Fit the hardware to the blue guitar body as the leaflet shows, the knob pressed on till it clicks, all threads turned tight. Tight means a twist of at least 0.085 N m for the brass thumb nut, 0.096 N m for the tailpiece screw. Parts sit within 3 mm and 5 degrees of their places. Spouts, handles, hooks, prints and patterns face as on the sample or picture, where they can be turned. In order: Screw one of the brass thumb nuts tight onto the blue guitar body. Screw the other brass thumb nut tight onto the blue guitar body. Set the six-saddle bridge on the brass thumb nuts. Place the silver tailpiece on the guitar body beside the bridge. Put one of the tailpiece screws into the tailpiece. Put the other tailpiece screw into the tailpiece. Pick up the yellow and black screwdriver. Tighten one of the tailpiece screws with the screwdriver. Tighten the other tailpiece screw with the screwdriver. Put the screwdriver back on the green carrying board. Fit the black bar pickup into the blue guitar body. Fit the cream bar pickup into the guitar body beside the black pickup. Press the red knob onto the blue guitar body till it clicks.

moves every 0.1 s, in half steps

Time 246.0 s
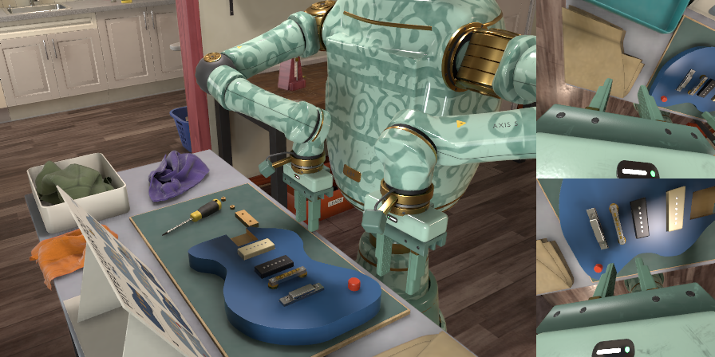C527 R515642477499600500450499586035e469576531 L544622401500600499442501581045e614554391

hold
hold
hold
hold
hold
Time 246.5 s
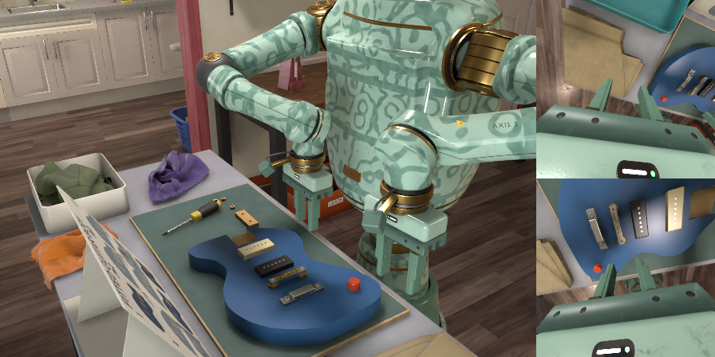C527 R515642477499600501450499586035e469575531 L544622401500600499442501581045e614554391

hold
hold
hold
hold
hold
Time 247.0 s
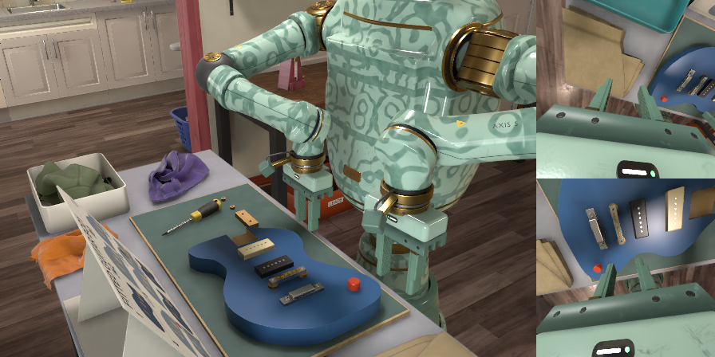C527 R515642477499600501450499586035e469575531 L544622401500600499442501581045e614554391

done
